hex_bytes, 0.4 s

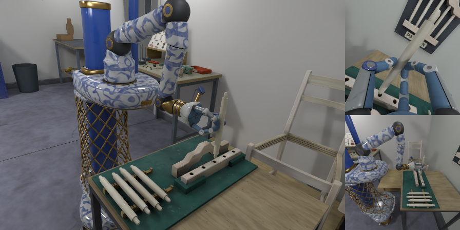R 173 306 666, 74 3 -67, -67 1 -74, 12, tips 0 -21 145, 5 9 141, -6 9 141. Base. Camera 493, 3 39 92, 100 -7 0

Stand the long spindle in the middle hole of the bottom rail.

7D57FC8098148157C8FFF800800800800800800800800800800800800
